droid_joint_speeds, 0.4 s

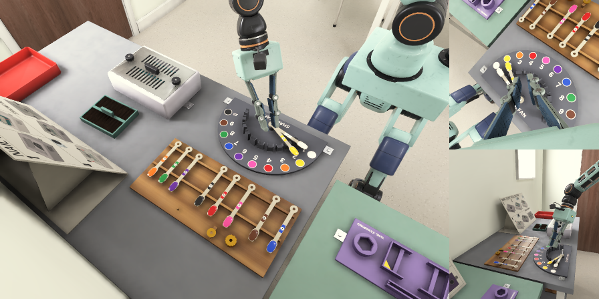R joints 82 30 48 113 10 51 -100, 410 -181 87, 23 43 -87, 83 -56 -6, 16. Torso joints 259. Base. Camera 860 30 667, -45 -35 -82, -59 81 -3

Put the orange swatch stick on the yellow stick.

[-0.33, 0.12, -0.31, -0.46, 0.06, -0.21, 0.74, 0.88, 0.000, 0.000, 0.000, 0.000]
